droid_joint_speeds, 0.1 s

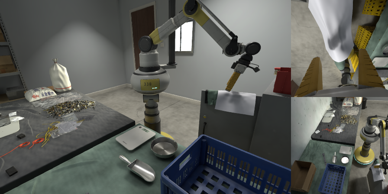R joints -62 60 136 1 110 3, 294 511 268, -17 -30 -94, 86 -50 0, 111. Torso joints 214. Camera 1204 13 565, -94 -5 -34, -3 100 -6

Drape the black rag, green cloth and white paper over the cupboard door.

[0.10, -0.46, -0.15, -0.07, -0.30, -0.23, 0.00, 0.000]
